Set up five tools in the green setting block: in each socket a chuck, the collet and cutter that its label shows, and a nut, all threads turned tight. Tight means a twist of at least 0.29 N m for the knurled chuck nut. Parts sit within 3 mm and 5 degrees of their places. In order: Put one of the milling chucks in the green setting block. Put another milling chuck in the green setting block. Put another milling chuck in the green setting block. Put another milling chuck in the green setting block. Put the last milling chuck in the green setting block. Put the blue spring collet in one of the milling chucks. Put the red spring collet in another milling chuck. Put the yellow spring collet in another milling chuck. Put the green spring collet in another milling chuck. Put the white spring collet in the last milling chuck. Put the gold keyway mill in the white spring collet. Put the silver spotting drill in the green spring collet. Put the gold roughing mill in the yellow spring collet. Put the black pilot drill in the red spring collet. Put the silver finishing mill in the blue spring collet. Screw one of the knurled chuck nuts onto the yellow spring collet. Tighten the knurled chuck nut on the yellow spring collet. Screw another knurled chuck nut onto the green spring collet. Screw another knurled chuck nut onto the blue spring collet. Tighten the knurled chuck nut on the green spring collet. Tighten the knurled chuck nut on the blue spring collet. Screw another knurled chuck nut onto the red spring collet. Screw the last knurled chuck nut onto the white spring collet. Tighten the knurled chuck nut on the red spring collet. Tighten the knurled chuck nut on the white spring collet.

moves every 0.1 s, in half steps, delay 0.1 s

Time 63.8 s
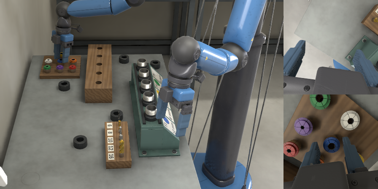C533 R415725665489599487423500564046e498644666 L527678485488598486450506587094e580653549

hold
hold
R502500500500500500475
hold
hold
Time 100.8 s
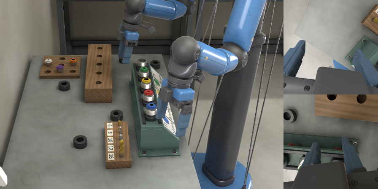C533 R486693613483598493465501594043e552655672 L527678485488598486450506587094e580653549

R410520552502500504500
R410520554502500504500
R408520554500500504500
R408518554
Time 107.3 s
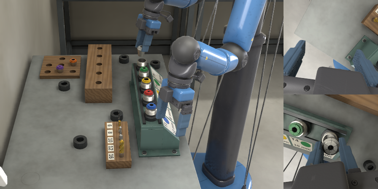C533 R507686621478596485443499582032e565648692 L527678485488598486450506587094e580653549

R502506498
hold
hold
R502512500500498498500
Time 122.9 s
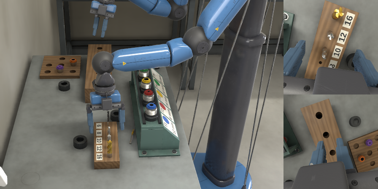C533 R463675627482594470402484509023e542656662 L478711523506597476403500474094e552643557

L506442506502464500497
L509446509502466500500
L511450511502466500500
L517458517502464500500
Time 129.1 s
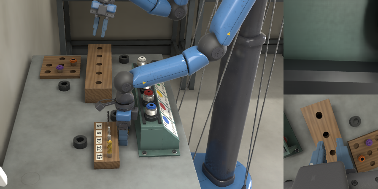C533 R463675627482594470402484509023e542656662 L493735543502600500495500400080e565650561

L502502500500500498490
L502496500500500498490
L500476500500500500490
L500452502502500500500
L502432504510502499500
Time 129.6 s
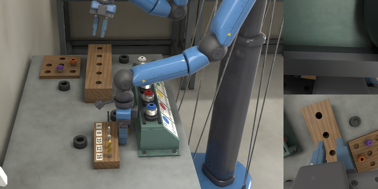C533 R462675627482594470402484509023e542656662 L493731543502600500495500400079e566651561

R502500498 L499418508518502499500
R507506482492500499500 L493416516526502500500
R513512465482500497500 L488424521532502498500
R516518451472500496500 L482432529536502497500
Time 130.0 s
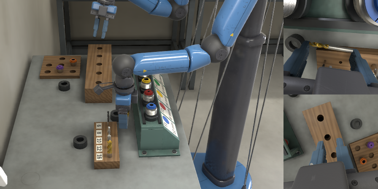C533 R464676625483592466402485509023e543656662 L492714545502599516493516401079e568651560

R518520443466498498500 L477442534536502497500
R520520441464498497500 L475450540536504497500
R518516445462500497500 L473458544536504499500
R518514447462500497500 L469464548536502499500
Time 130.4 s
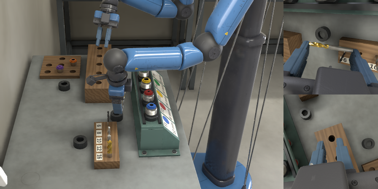C533 R467680612485582444401490512023e549656664 L487702553506591542492542410079e560648556

R518514449462500497500 L466470550536502497500
R516514447460500497500 L462476553536502497500
R516516447460498499500 L460482557534502496500
R518522447462498499500 L458488561532502498500
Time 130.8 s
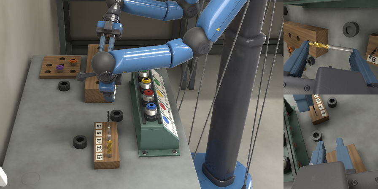C533 R471683600487562423401496513023e555655665 L479696565509575565491566425079e551642553

R518526451466500500500 L456490559530502498500
R513524465474500500500 L465492548524500498500
R507520480482500501500 L478494530516500499500
R503512492490500499500 L491498515
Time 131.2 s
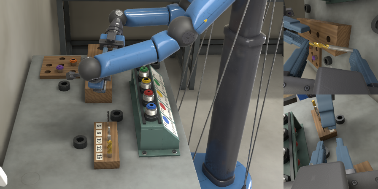C533 R474689591488543411401500514023e558655667 L471694577511560579492580440079e538633551

hold
R502498500
hold
hold
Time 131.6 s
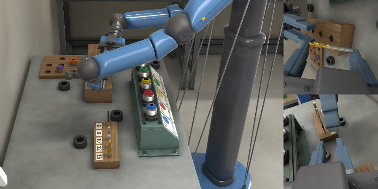C533 R474690591488541410401500514023e557655667 L470694578511559580492581442079e536631551

hold
R497504480500500502500
R495508462 L500500500
R495508458
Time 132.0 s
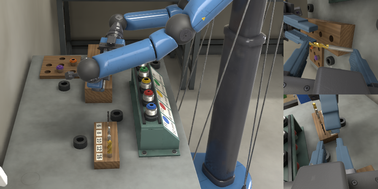C533 R474690588487541409401500514023e557655667 L470694578511559580492581442079e536631551

R497508462
R496506470
R497502480
R501500490
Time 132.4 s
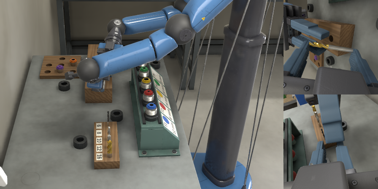C533 R473692580487541410401500514023e552656666 L470694578511559580492581442079e536630551

hold
R500498500
R500500500500500500477
hold
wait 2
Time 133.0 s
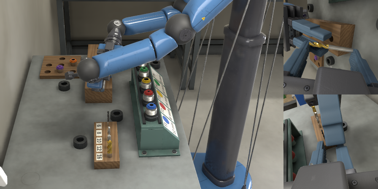C533 R473692579487541410401500514023e551656666 L470694578511559580492581442079e536630551

hold
hold
hold
hold
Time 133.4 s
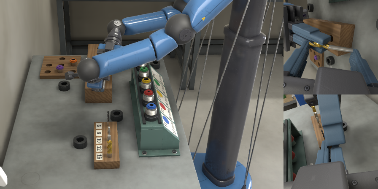C533 R473692579487541410401500514007e551656666 L470694578511559580492581442079e536631551

L500500500500500500515
hold
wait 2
R500498500
hold
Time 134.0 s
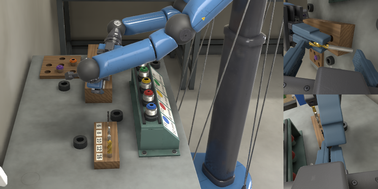C533 R473692579487541410401500514007e551656666 L470694578511559580492581442094e536630551

L500494494
L499488484
R506492504502500500500 L496476468
R513478515508498499500 L493464451
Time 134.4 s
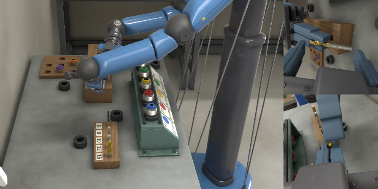C533 R473692579487541410401500514007e551656666 L470692575511559580492581442094e536630551

R526468532514494499500 L495464454498504500500
R542466551522492498500 L502476472494510502500
R554470564526490498500 L507486482488518501500
R559476570528488498500 L514494479484526501500
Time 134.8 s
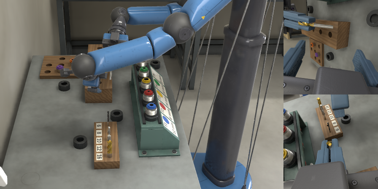C533 R480685588492553416400499509007e557655668 L469686567514562577488579439094e534627547

R557480570530488496500 L518498471482532501500
R555482568532488496500 L516504467482532501500
R555482568532488498500 L514508467482532501500
R557480570532488500500 L514510469482532503500
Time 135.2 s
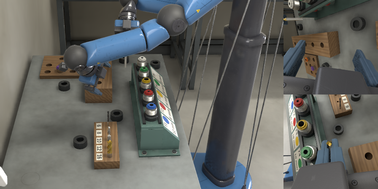C533 R493680603500571430400500500007e566653671 L473686560530571563473570434094e528621546

R557480570530488500500 L514510471482532505460
R555484568526490500500 L514508471481532507460
R546496557520492499500 L514508473481532507460
R531508538514494501500 L512510475483532507500
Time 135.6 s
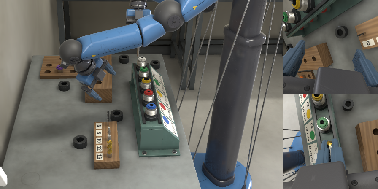C533 R504677618504584446400500493007e575650672 L476688553541580544454559434094e526618548

R515512519508496501500 L508510472483532509460
L508510472483532509460
R500502500 L508512474485532509463
L506512474485532511500
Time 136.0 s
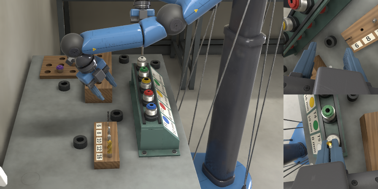C533 R507678622505587451400500491007e579648673 L478690548543587523435548441054e528623552

L506510474485532513500
L508510474485532513500
L508510474487532511500
L506512476489532513500
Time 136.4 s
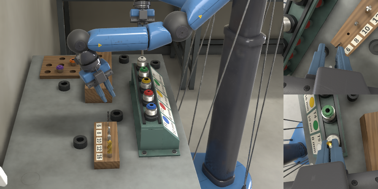C533 R507679622505587450400500491007e579648673 L479693542538593503418535455023e534630556

L504514476489532513500
L504514474489532513500
L504514474489532515500
L504516476491532517500
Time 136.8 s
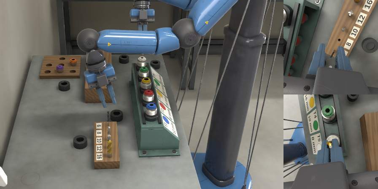C533 R507679622505587450400500491007e579648673 L480696536526596487406522475023e542637558

L504518478493532518500
L501520480493530516500
L501524482493530516500
L499526486495530518500
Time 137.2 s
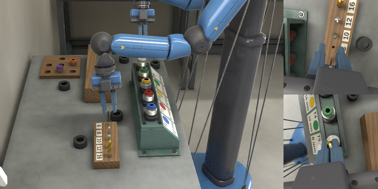C533 R508679622505587450400500491007e579648673 L480700531509597477400509498023e552644560

L499522490497526514500
L498518494499520508500
L498512498500512504500
L500504500500504502500
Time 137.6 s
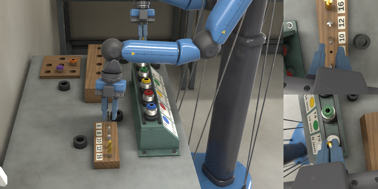C533 R507679622505587450400500491007e579648673 L480705529497597475401501516023e560648561

hold
hold
R500510500
R500522500498500500500
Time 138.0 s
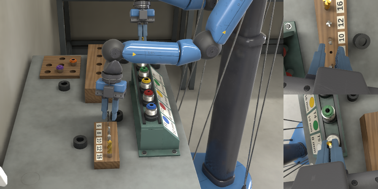C533 R507679622505587450400500491007e579648673 L480705529496597475401500517023e561649561

R500522502
R500518502
R500510500
L500500502
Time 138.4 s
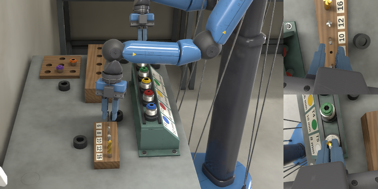C533 R507683622505586450400500491007e580648672 L480705529496597475401500517023e561648561

hold
hold
R500512500
R500526500
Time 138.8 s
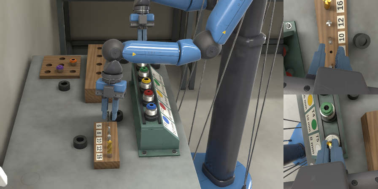C533 R507684622505586450400500491007e580648672 L480705530496597475401500517023e561649561

R500530500
R500528500
R500522500
R500516500500500500515
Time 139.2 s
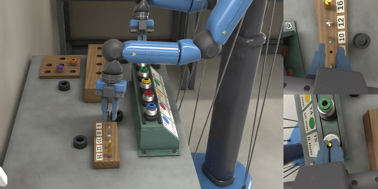C533 R507690622505586450400501491007e581647673 L480705530496597475401500517023e561649561

R500508500
hold
hold
hold
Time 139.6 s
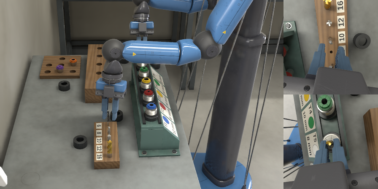C533 R507692622505586450400500491019e581647673 L480705530496597475401500517023e561648561

hold
hold
hold
R500478500 L502500498500508500500
R500458502 L502500498500518500500
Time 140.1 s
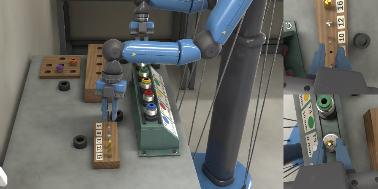C533 R507692622505586450400500491022e581647673 L480705530496597475401500517023e561649561

R496448502502502502500 L502500498500526500500
R488446503506502502500 L502498498500532500500
R465464514514502503500 L502500500500534500500
R442488522520504505500 L502500500500534500500
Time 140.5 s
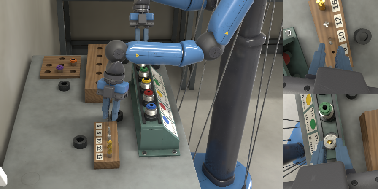C533 R506681623504587451400499491022e579648673 L481705529491597476406500535023e564650561

R428504527526504506500 L500500498500534500500
R424512531530506506500 L500500498500532500500
R424516531531506508500 L502500500500524500500
R428516529531506508500 L502500500500516500500
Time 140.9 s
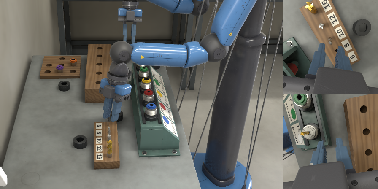C533 R491681628498595468400497495022e564654669 L481705529485597479418500558023e567651561

R430520529529506508500 L502498500500508502500
R432524529528506508500
R450524521520504505500
R471522512512502503500
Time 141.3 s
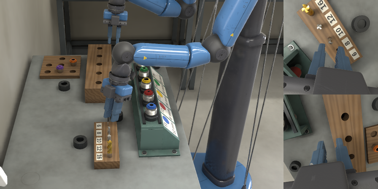C533 R475686635492599491400492498022e551656665 L481705529483597480423500564023e568651561

R488514505506500502500
hold
hold
hold
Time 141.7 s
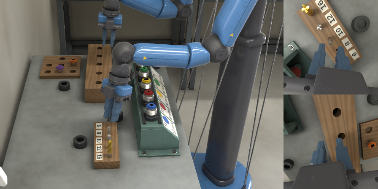C533 R471689636491599496400490498022e548656664 L481705529483597480423500564023e568651561

L500500500
hold
L496510496
L491526487
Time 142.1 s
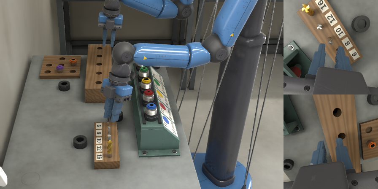C533 R471689636490599496401490498022e548656664 L481705529483597480423500564023e568651561

L489542483
L493556489
L498556498
L500542500
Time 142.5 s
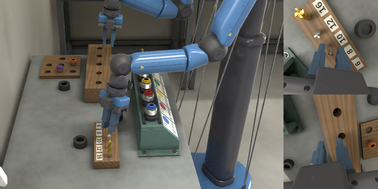C533 R471689636490599496401490498022e548656664 L479716526483597480423500564023e566650560

L500522500500500500500
L500508500
hold
hold
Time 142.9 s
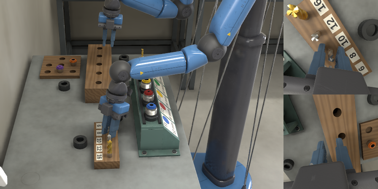C533 R472689636490599496400490498022e548656664 L479721526484597480423500564023e565650560

L500498500500500500477
hold
hold
hold
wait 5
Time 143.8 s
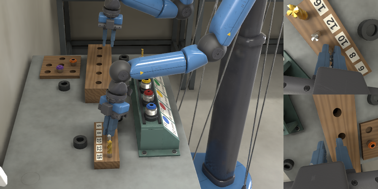C533 R472689636490599496400490498022e548656664 L479720526483597480423500564009e565650560

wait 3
L500476500
L500448502
L500426502500502500500
L503414508500506500500
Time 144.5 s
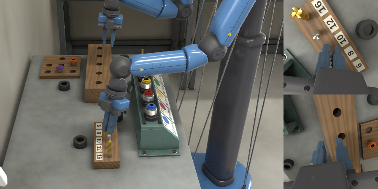C533 R471689636490599496400490498022e548656664 L479715526483597480423500564009e566650560

L514422531500518500500
L522440556500528498500
L527454572500534498500
L531460578500536500500
